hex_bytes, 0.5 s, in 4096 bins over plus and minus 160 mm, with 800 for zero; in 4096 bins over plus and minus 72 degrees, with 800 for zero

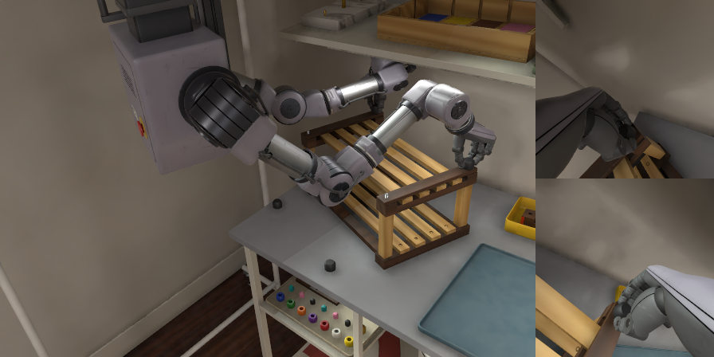R 433 694 1086, 0 100 0, 87 0 49, 21, tips 15 29 124, 22 64 125, 5 66 125, -12 41 57, -27 39 52. L 274 694 1450, 1 100 0, 19 -1 -98, 21, tips 15 -28 124, 22 -64 126, 5 -65 125, -12 -41 57, -27 -39 52. Base. Camera 924, -6 54 84, 99 11 0

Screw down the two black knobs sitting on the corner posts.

7FB81E8048057FAE54F048088467EA7F37E37F28007E67FB7FE80D7F77FD80A7F27E680F7FE7FD7F5E4EF0E8047C67EA7FF81F7ED8008257F37FE7F37F57FD7F37F0800800800
